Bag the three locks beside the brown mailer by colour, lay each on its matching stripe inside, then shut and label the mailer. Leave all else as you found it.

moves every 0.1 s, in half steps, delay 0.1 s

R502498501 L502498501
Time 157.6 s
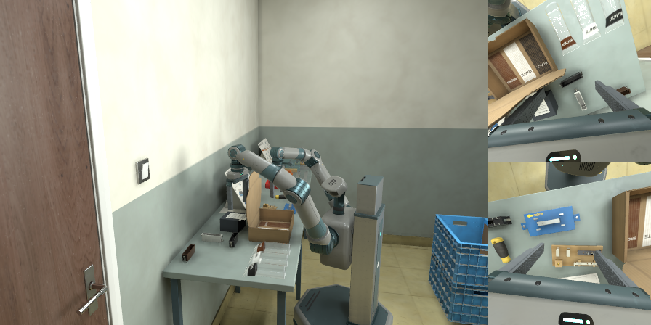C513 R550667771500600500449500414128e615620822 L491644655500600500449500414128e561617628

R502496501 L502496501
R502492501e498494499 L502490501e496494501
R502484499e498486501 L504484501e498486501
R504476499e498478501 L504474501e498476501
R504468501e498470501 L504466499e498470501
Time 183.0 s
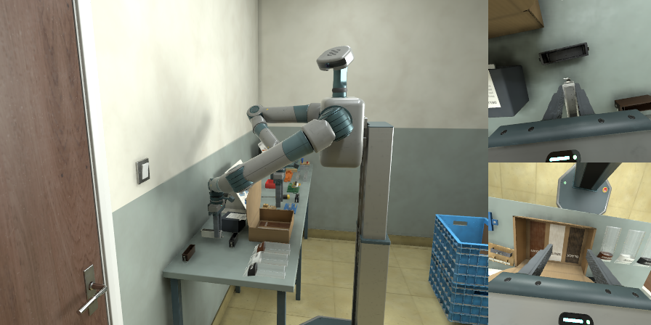C513 R545650677500600500478500403086e520539745 L464684662500600500475500403027e496589588

L492422388
L529440376502500508500
L572452385503500512500e512482354
L613462399505498517500e526492358
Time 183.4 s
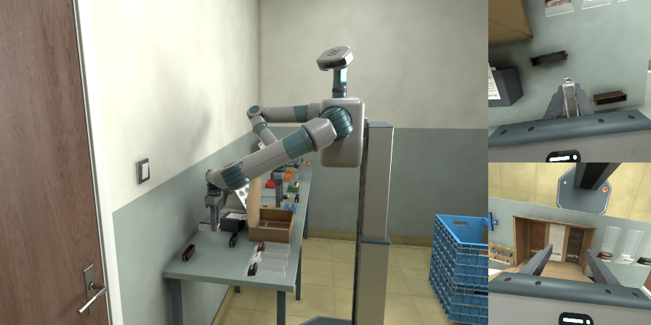C513 R545650677500600500478500403086e520539745 L463671648498600500475500403027e493583570

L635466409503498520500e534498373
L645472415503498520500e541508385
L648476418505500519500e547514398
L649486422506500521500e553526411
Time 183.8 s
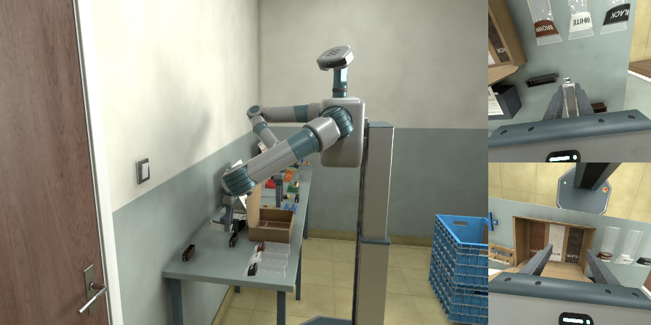C513 R545650677500600500478500403086e520539745 L482665632487599503476500403027e498582547

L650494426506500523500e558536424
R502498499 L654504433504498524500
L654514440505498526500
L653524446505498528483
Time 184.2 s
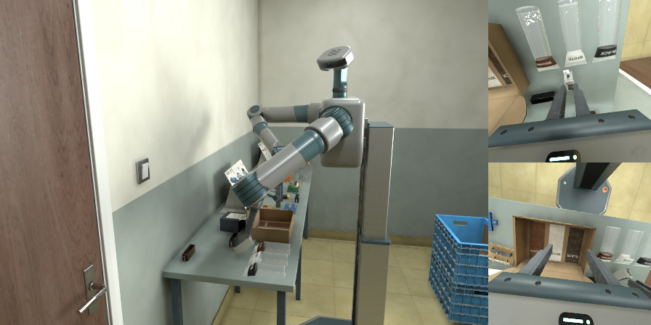C513 R545650677500600500478500403086e520539745 L506664619474596506476500403017e507587533

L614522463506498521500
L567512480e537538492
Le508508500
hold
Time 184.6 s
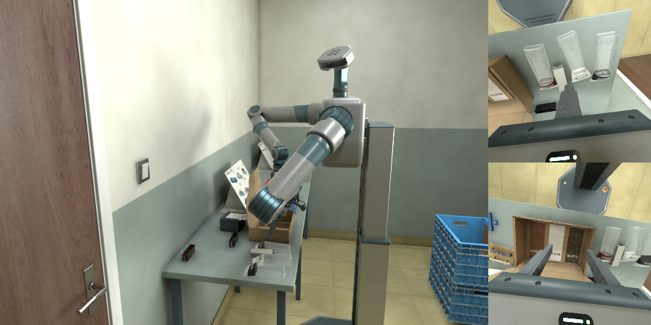C513 R545650676500600500478500403086e520539745 L526667612462592509477500403000e519599528

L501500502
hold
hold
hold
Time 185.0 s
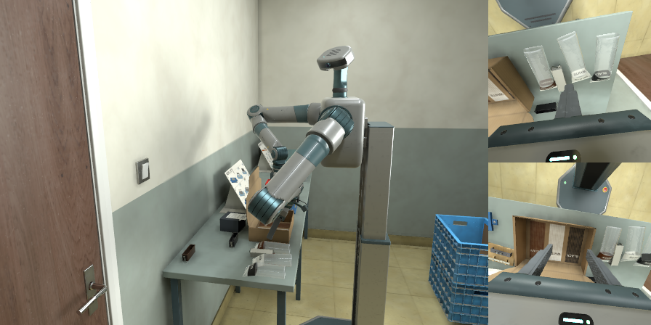C513 R544650677500600500478500403086e520539745 L527667612462592509477500403000e519599528

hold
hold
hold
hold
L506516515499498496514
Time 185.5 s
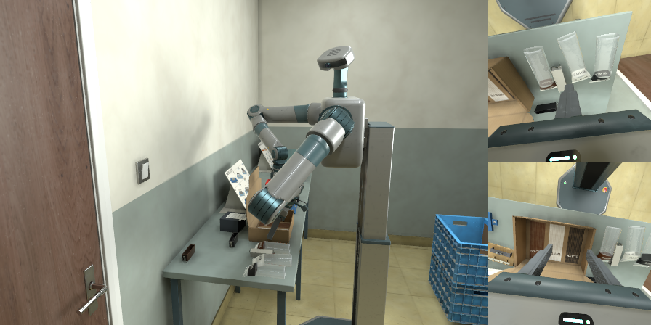C513 R545650677500600500478500403086e520539745 L527667611462592509477500403000e519599528

L508534531498496492500
L511554547497494488500
L512562551497494488500
L508562544499494490500e498528546
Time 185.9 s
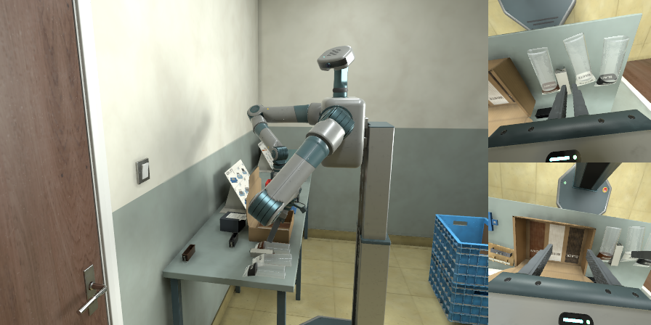C513 R545650676500600500478500403086e520539745 L528673616466594507479500402014e519603533

L504556530
L500550515499498496500
L500544506
L498530501
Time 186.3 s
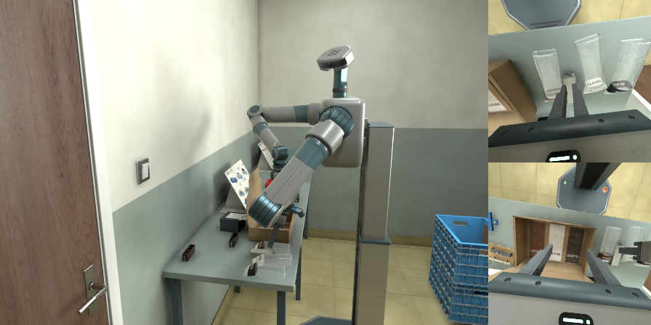C513 R545650677500600500478500403086e520539745 L528683621469595505482500402014e519607539

L500516500502500499536
hold
hold
hold
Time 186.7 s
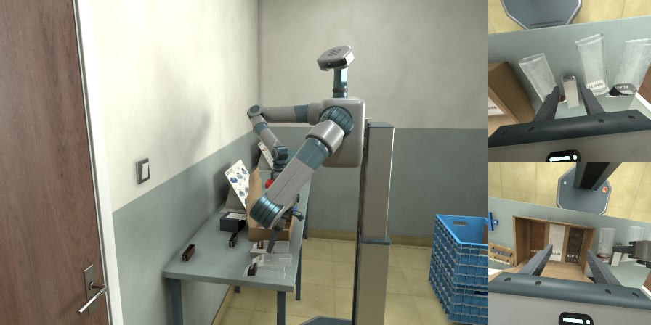C513 R545650677500600500478500403086e520539745 L528686621470595506482500402050e520608539

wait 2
L502510499
L502524499498498501500
L504532499
L504532501
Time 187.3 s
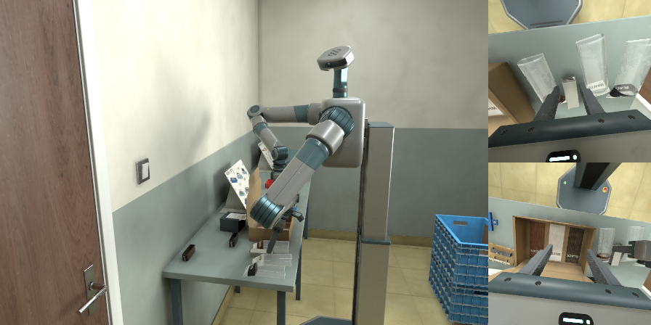C513 R545650677500600500478500403086e520539745 L528688621470595506482500402050e521608539

Le503504503
L502510501
hold
L502500499
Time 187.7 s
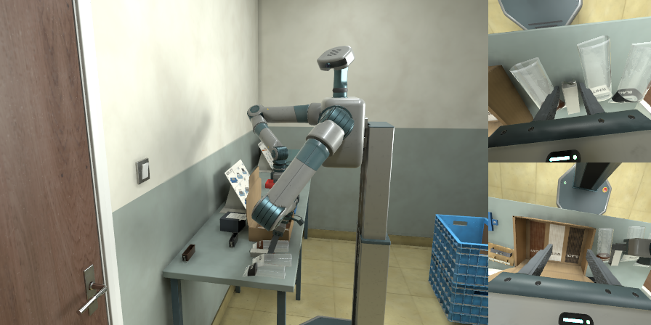C513 R545650677500600500478500403086e520539745 L528692621469595505482500402050e522610540

hold
L502498499500500500460
L502498499500500500460
L502498499500500500462
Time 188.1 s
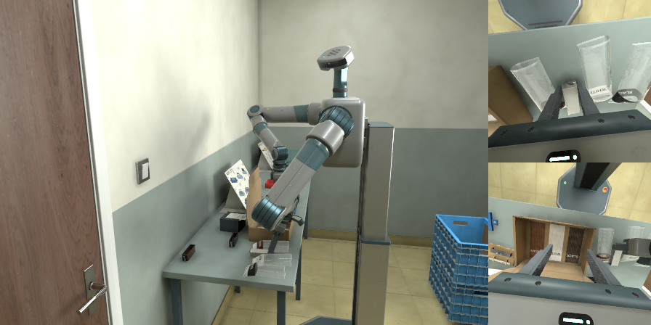C513 R545650677500600500478500403086e520539745 L528692621469595505482500402036e522610540

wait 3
L502490499
L502474499
L501456502e485486500
L501442502e481482499
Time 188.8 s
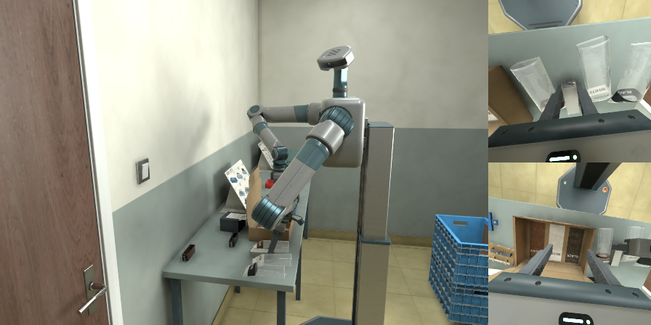C513 R545650677500600500478500403086e520539745 L528691621470595505482500402035e522610539

L501430502e478480502
L502418499e475478501
L502414499e474476503
L502420499e476478504
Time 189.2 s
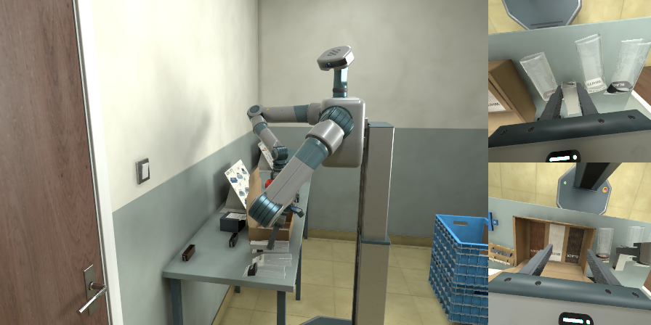C513 R545650677500600500478500403086e520539745 L528680621470595505482500402035e519607539

L502440499e481482507
L502464499
hold
L502494501
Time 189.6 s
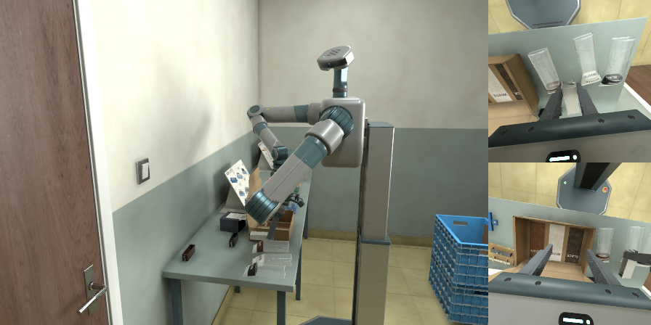C513 R545650677500600500478500403086e520539745 L528670621470595505483500402035e516604540

hold
hold
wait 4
L502498501 B497502500
B487506500
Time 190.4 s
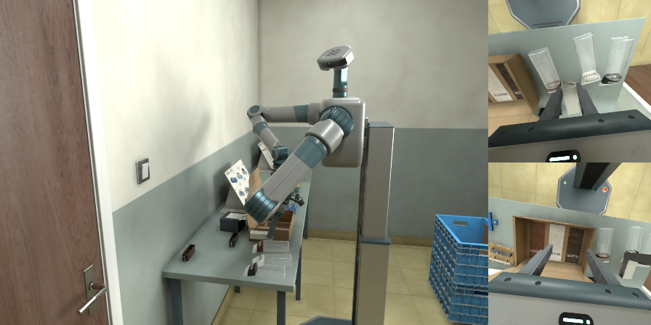C513 R545650677500600500478500403086e520539745 L528669621470595505482500402035e515604540

B473513500
B461519500
L512496492503500503500 B452524500
B446527500
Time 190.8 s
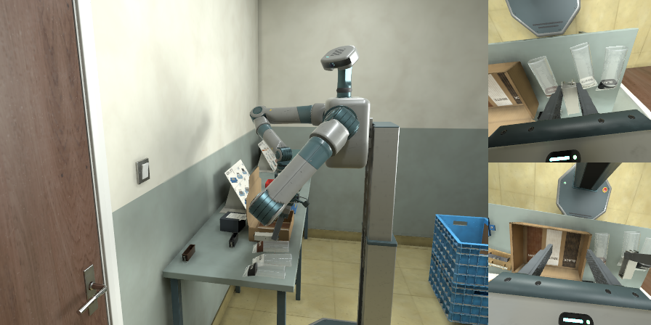C513 R552650671501600499478499403086e528539738 L535669616470595505483499402035e524604534

B446527500
B451524500
B461519500
B473513500
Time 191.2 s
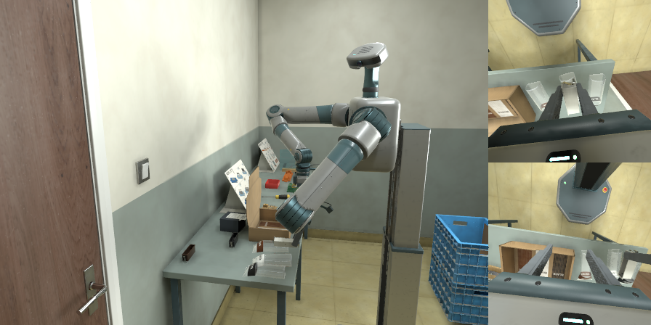C513 R573650654500600500478500402086e547539723 L556669599469595506483501402035e543604518

B487507500
hold
hold
hold
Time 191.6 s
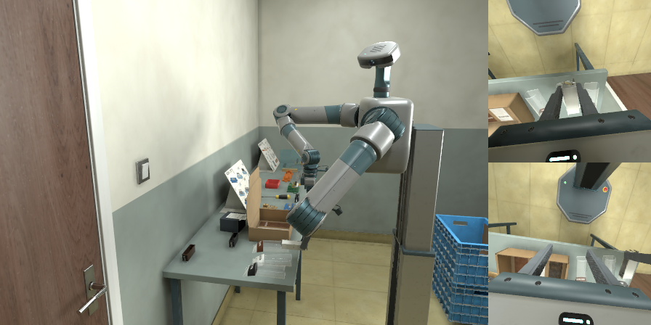C513 R578650649500600500478500403086e554539718 L561669594469595506483500402035e549604513

hold
hold
hold
hold
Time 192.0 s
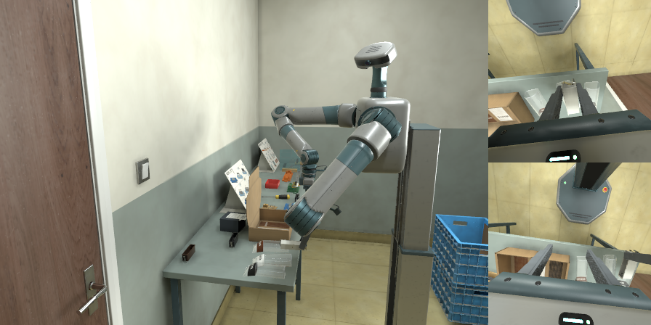C513 R578650650500600500478500403086e553539718 L561669594469595506483500402035e549604513

hold
hold
hold
hold
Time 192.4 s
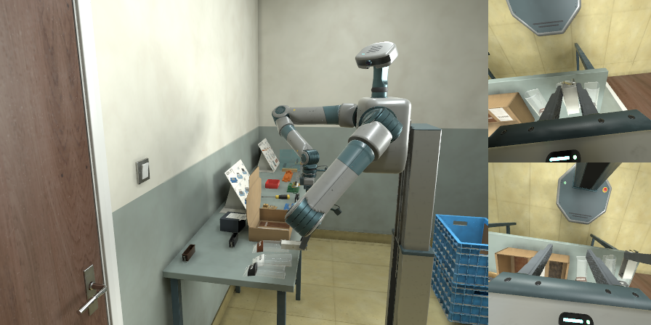C513 R578650650500600500478500403086e553539718 L561669594469595506483500402035e549604513

hold
R479498477500498500500e498514494 L521506509501490520500
R457498458500494500500e491514484 L536512519502480537500
R449500450 L548516524502480539500
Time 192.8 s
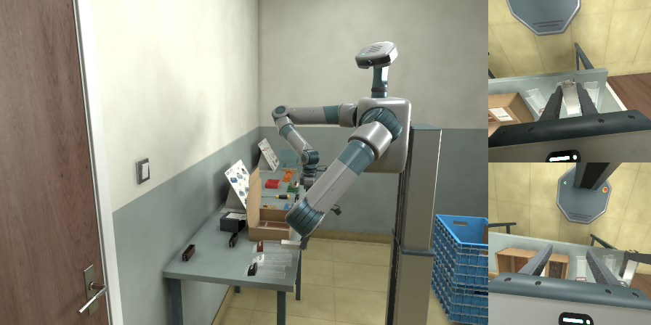C513 R577650649500600500478500402086e553539718 L561669594467594506483500401035e549605513

R457498458500494500500 L543512521502484531500
R468498465 L536510517501490520500
R471498469501494502500 L534512520504492515500e550548530
R471500471 L535512522504494514500e596568503
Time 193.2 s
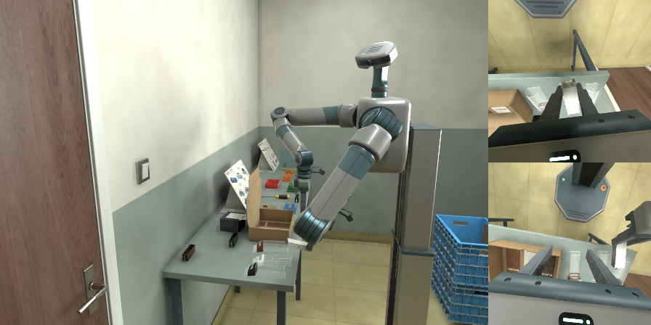C513 R569650642501600500481500402086e551541713 L568672598450587502493499400035e558617524

R471500471 L533514516502494514500e630576483
R471498471498496501500 L534512509500492515500e626568484
R457498456498494501500 L538528510501494504500e605550490
R430498434500490500500 L546558518500496484500e573532495
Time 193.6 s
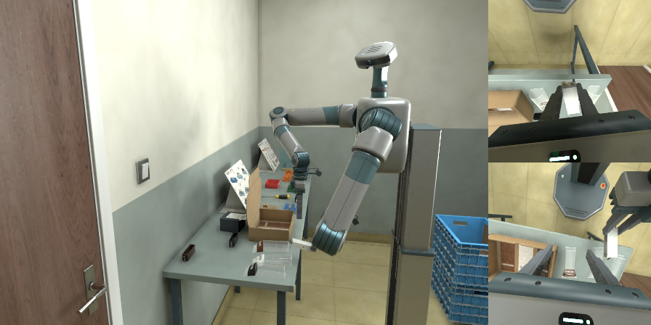C513 R564650637500600500483500401086e549540708 L573675601444583501497500400035e575629524

R404500408500488500500 L543582521500498463500e539514490
R388498394500486500500 L526588514501500450500
R387498388500486500500 L510568506502500454500
R387498390499486502500 L502538499502500468500
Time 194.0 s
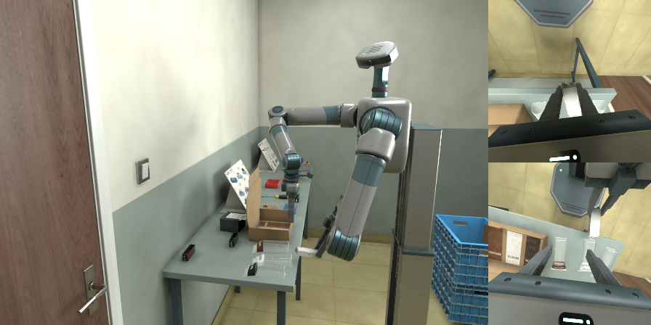C513 R551650624501600500489500401086e545538696 L579686604456590500499499400035e584632523

R400498401499486502500
R418496421499488502500e491516422
R445496444499492502500e495510443 L505498503
R469498471
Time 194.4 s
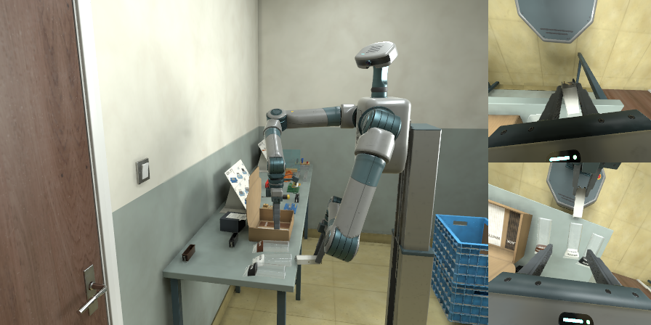C513 R533650607501600500497501400086e542541680 L579691603469595500499500400035e583631521

hold
R498498499
hold
hold
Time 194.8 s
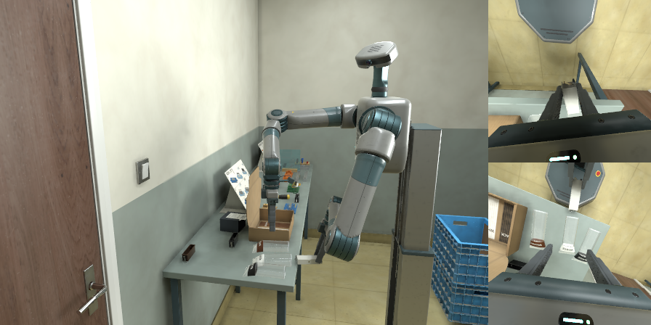C513 R529650603500600500499500400086e542541677 L580691603469595500499500400035e583631521

hold
hold
R505498503
hold
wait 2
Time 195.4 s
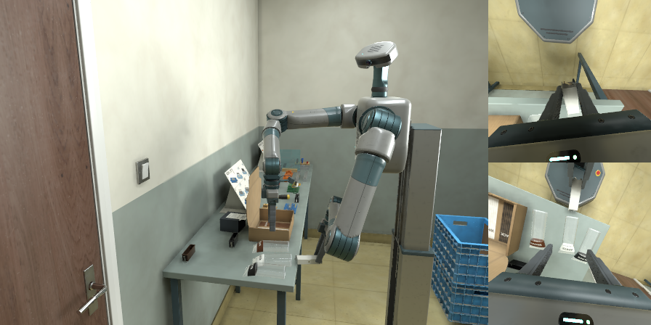C513 R529650603500600500499500400086e542541677 L580691603469595500499500400035e583631521

hold
L493498498
L482498496500502500500
L470498496
L464498497
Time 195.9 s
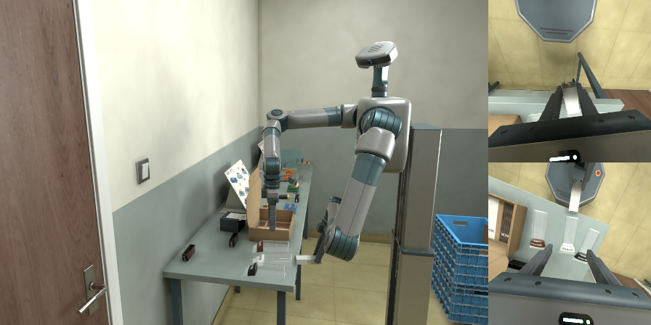C513 R529650604500600500499500400086e542541677 L578691603469595501499500400035e582630520

L461498500
L457498503e471488500
L451498503e466486499
L445498503e464484497
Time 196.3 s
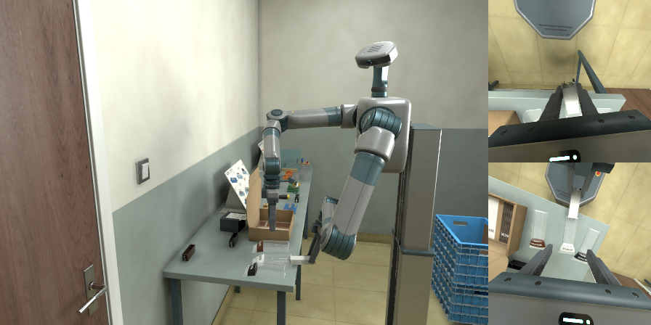C513 R529650603500600500499500400086e542541677 L571691603470595501498500400035e579628519

L436496503e464480497
L436496501e466480497
L438498500e468480496
L449498502501500502500e472484497
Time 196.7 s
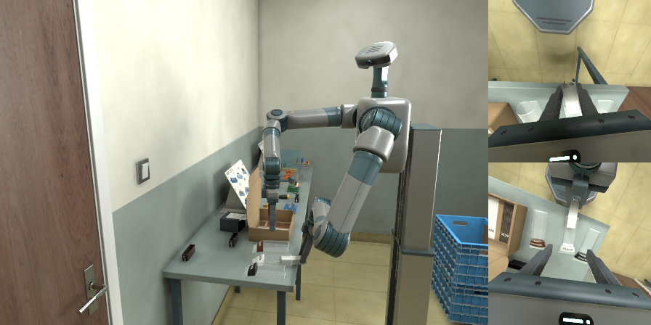C513 R529650604500600500499500400086e542541677 L561691603470595501498500400035e573626519

L465498501
L484498502501500502513
hold
hold
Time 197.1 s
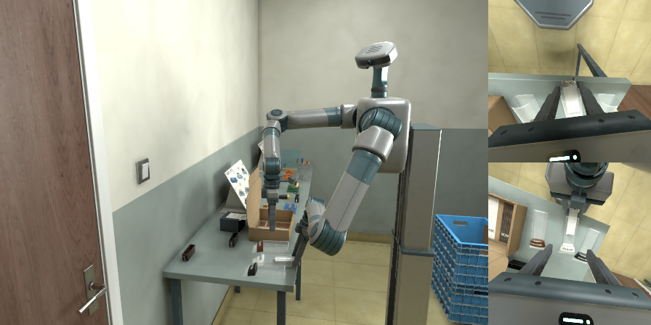C513 R529650603500600500499500400086e542541677 L555691603469595501498500400048e570624518

hold
L504498501499500502500
L517500502498500515500
R504504501 L535502501500500531500
R513532503 L552502500500500546500
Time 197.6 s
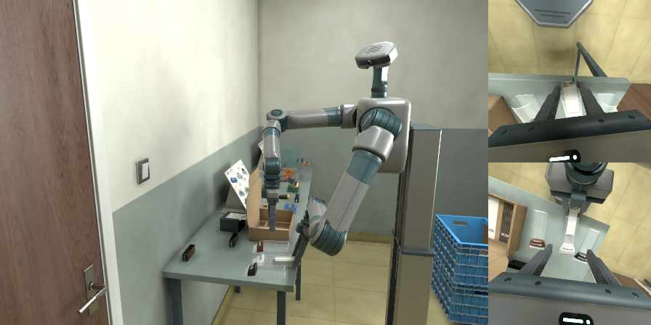C513 R529650603500600500499500400086e542541677 L556691603465594500499500400048e570624519

R525568501 L560500500500500554500
R535610501e507578481 L558498501500500552500e566538521
R541634499e512596474 L551498503500500546460
R539630500e516600481 L534498501502500531460
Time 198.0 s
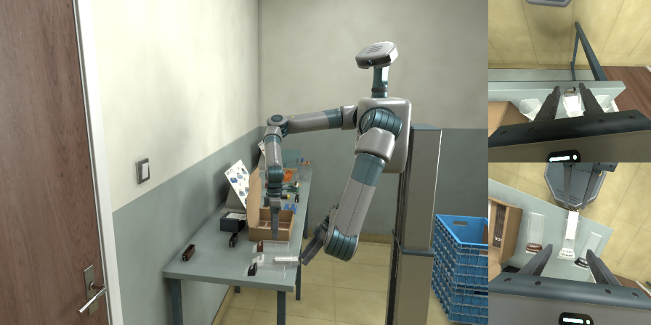C513 R533662603500600500499500400086e543548676 L565691603441581501499500400048e581631521

R534608501500502500500e522604498 L519498501500500516460
R521566501e519576507 L507498502500500506485
hold
R504508501
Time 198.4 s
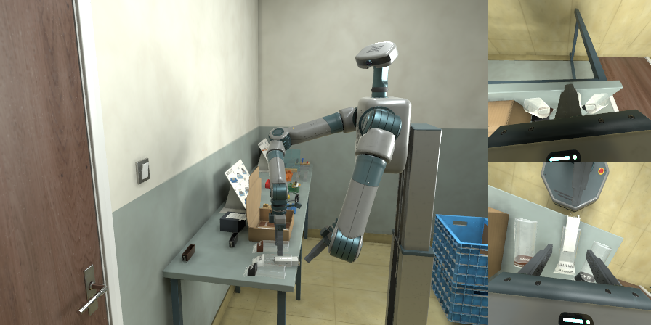C513 R537679603501600500498500400086e545564674 L568691603433574501499500400000e586633523

hold
L502498499
hold
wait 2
R503528503 L496500499
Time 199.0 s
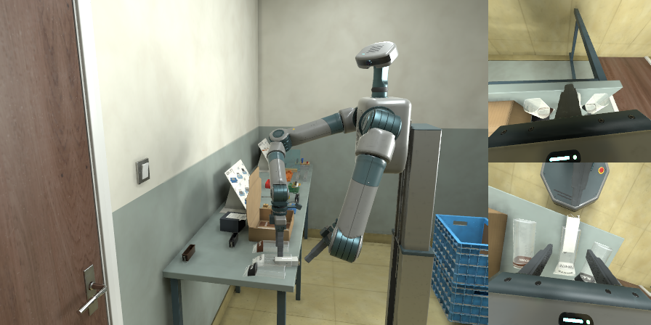C513 R537680603500600500498500400086e546566674 L568691603433574501499500400000e586633523

R503560503 L491502498500502500500
R503582503 L491502498
R501580502499500502460e528578497 L492500500
R502554501499500502460e523562502 L486498502
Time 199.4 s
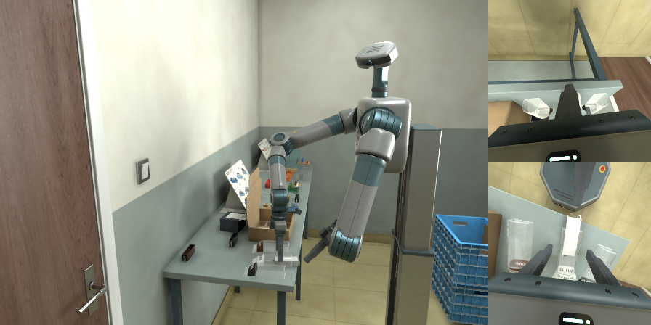C513 R538687603501600500498500400086e548572673 L567692603433574501498500400000e585633522

R502528501501500502475e518542505 L474498503
Re507516502 L466498503
L461498502
R502500501 L459498501
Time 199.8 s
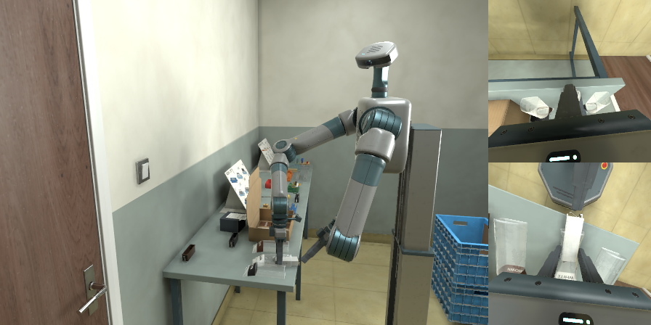C513 R537694603500600500498500400044e551580673 L563692603433574501498500400000e583632522

L459498501
L459498501
L461500502e475486499
L464498504e475486499
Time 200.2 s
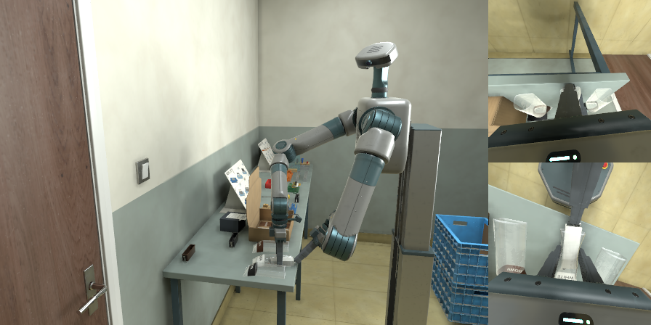C513 R537694603500600500498500400044e551580673 L556692603433574501498500400000e580630521

L466498503e475488501
L478498502
L494498502
L525494501
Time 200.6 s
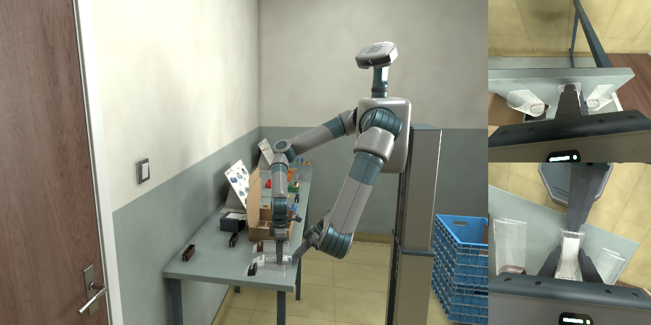C513 R537694603500600500498500400044e551580673 L550692603433574501498500400000e577628521

L556488501
L582470503501500498500e531516506
L589452501e531516508
L577436502501500496500e521512509
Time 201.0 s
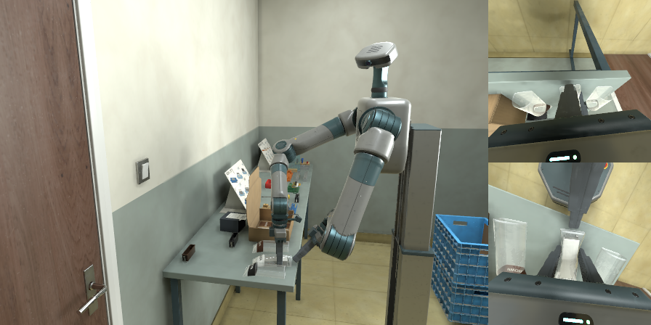C513 R537694603500600500498500400044e551580673 L556690603433575502498500400000e580630521

L560438500498500494500e515508510
L535454501e506504509
hold
hold
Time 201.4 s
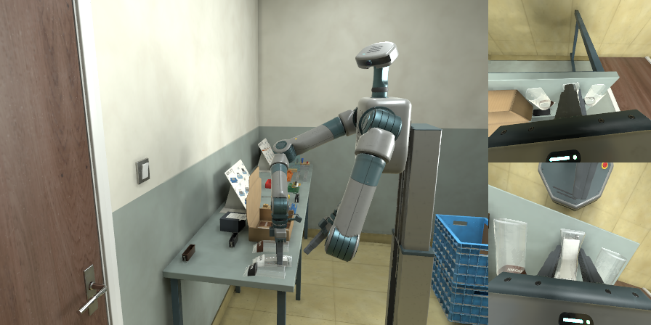C513 R537694603500600500498500400044e551580673 L567680603436577502497500400000e583632522

hold
hold
R502498501498500501490
R502498501498500501490
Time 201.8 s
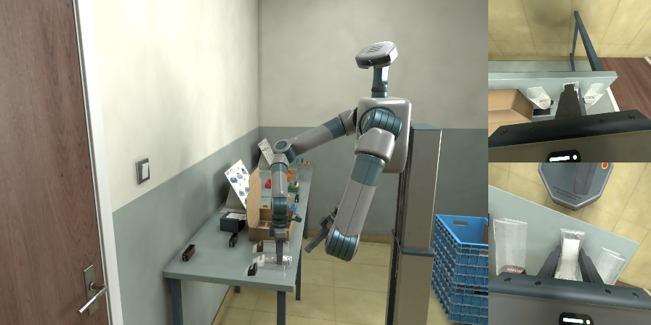C513 R537694603500600500498500400041e551580673 L568680603436577502498500400000e583632523

R502498501500500500490
R502498501500500500490
R502498501500500500490
hold
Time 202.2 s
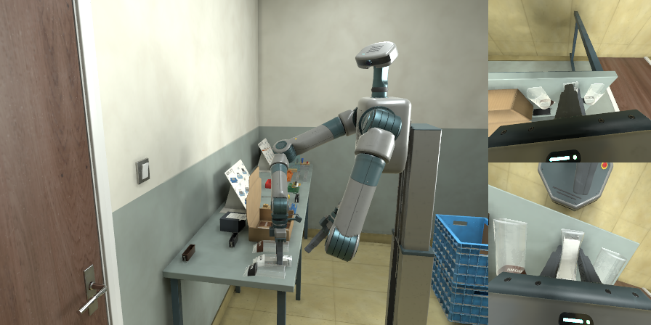C513 R538694603500600500498500400038e551580673 L568680603436577501498500400000e583632523

R502482501
R502452501
R501414502
R501386502e473424524
R503376518e473414538
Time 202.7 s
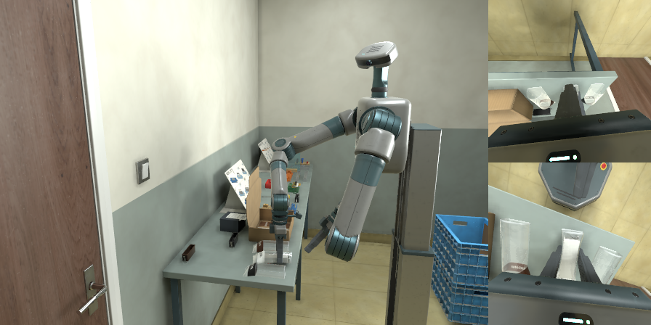C513 R538688604500600500498500400037e550576675 L568680603436577502498500400000e583632523

R508384545500502500500e479412560
R512410584499506498500e492428591
R517444622499508498500e507448618
R518474649499510498500e522466635
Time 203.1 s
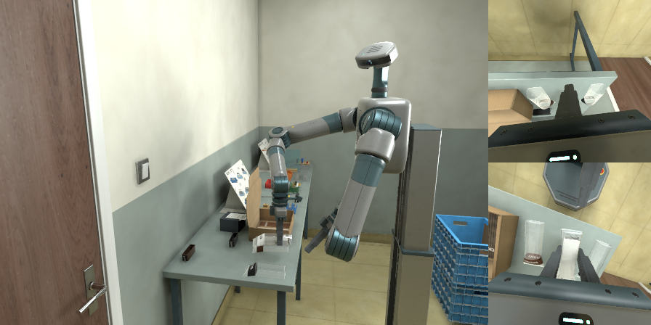C513 R538670609499600500497500400037e546562684 L568680603436577502498500400000e583632523

R519492661502510499500e534476642
R519498663502512499500e545480643
R519500663502512499500e552478639 L502498499
R521500662500512500500e560474635
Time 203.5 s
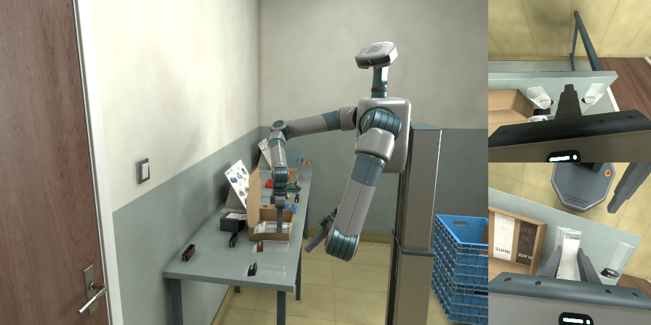C513 R541667634499600500491500400037e551557707 L568680603436577501498500400000e583632523

R521500662500510500500
R519500663500510500500
R519500661502510499500
R518500659502512499500e602498624
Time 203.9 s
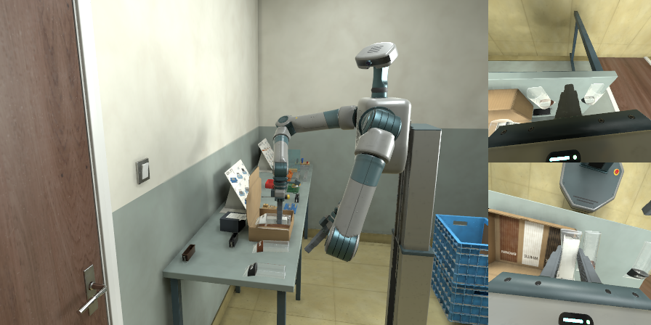C513 R544667660499600499485499401037e562553730 L568680603436577501498500400000e583632523

R519500652502510499500e603498611
R512510627500510500500e585500585
R503526588e549506545
R494532547e518512514
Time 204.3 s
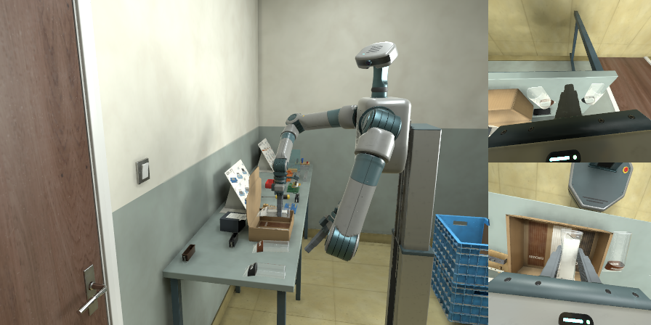C513 R546667686500600500479499402037e578552748 L568679603436577501498500400000e583632523

Re504514501
R495508505
hold
hold
